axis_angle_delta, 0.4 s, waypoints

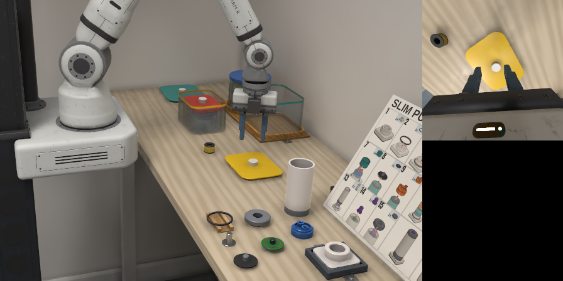R 464 -140 83, 0 1 -100, 89 -46 0, 44. Base. Camera -158 -1463 671, 33 86 -38, 94 -34 4

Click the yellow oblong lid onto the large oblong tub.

position: 0.2 -2.4 -3.8; rotation: -0.02 0.03 -1.00 2.3
base: 0.0 0.0 0.0
